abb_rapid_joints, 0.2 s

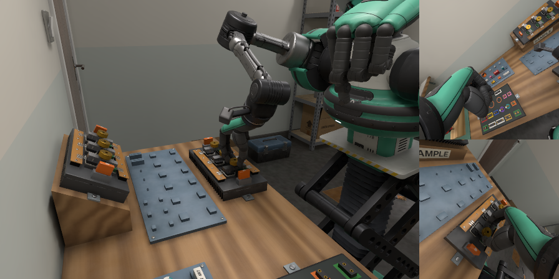R joints 118 12 -113 100 98 -106 156, 430 -59 73, -10 -3 -99, 22 -98 0, 21, tips 15 29 124, 24 65 125, 6 65 125, -10 43 56, -22 41 51. L joints 127 73 -80 123 89 -92 50, 432 243 305, 0 0 -100, -100 1 0, 0, tips 21 -44 81, 17 -48 125, 6 -43 74, -10 -40 66, -22 -38 60. Torso joints 223. Base. Camera 736 500 387, -36 -85 -38, -92 39 0
T_ROB_R: MoveAbsJ [118.3,12.2,-113.2,99.5,98.0,-105.6,155.8], vmax, fine, tool0;
T_ROB_R: g_MoveTo 20.5;
T_ROB_R: Set_thumb [14.6,29.4,124.0];
T_ROB_R: Set_index [23.9,65.1,124.9];
T_ROB_R: Set_middle [6.3,64.7,124.8];
T_ROB_R: Set_ring [-10.1,42.7,55.6];
T_ROB_R: Set_little [-21.8,41.5,51.1];
T_ROB_L: MoveAbsJ [127.2,73.0,-80.2,123.5,89.1,-92.3,49.6], vmax, fine, tool0;
T_ROB_L: g_MoveTo 0.0;
T_ROB_L: Set_thumb [20.8,-43.7,80.6];
T_ROB_L: Set_index [17.2,-47.9,124.6];
T_ROB_L: Set_middle [6.1,-43.3,74.1];
T_ROB_L: Set_ring [-9.9,-40.0,66.5];
T_ROB_L: Set_little [-22.4,-38.4,60.0];
Set_torso [223.2];
Set_base [0.0,0.0,0.0];

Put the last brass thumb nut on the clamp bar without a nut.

T_ROB_R: MoveAbsJ [121.6,15.0,-115.0,109.9,89.0,-99.8,152.7], vmax, fine, tool0;
T_ROB_R: g_MoveTo 22.9;
T_ROB_R: Set_thumb [14.6,28.4,124.0];
T_ROB_R: Set_index [23.9,68.1,124.9];
T_ROB_R: Set_middle [6.3,66.7,124.8];
T_ROB_R: Set_ring [-10.3,43.0,55.3];
T_ROB_R: Set_little [-21.2,41.0,51.6];
T_ROB_L: MoveAbsJ [127.1,73.1,-80.3,123.6,89.0,-92.2,49.6], vmax, fine, tool0;
T_ROB_L: Set_thumb [21.2,-43.8,80.5];
T_ROB_L: Set_index [17.0,-48.0,124.7];
T_ROB_L: Set_middle [6.1,-43.3,74.0];
T_ROB_L: Set_ring [-9.9,-40.0,66.4];
T_ROB_L: Set_little [-22.4,-38.4,59.9];
Set_torso [224.1];
Set_base [-0.1,-0.1,0.0];
